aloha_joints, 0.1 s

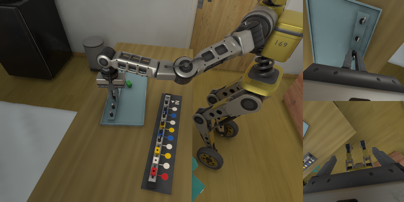R joints 123 18 -87 98 -57 98 -97, 341 -16 300, 0 0 -100, 0 -100 0, 110. L joints 56 62 -34 47 -119 97 -79, 441 611 49, 0 0 -100, 82 57 0, 12. Torso joints 367. Base. Camera -30 984 641, 39 -56 -73, -81 -59 1
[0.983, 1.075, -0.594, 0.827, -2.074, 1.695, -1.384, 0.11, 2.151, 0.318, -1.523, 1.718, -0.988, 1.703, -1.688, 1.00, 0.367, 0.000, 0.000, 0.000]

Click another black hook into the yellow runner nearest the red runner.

[0.974, 1.157, -0.574, 0.923, -2.028, 1.763, -1.379, 0.00, 2.151, 0.318, -1.523, 1.718, -0.987, 1.703, -1.687, 1.00, 0.367, 0.000, 0.000, 0.000]
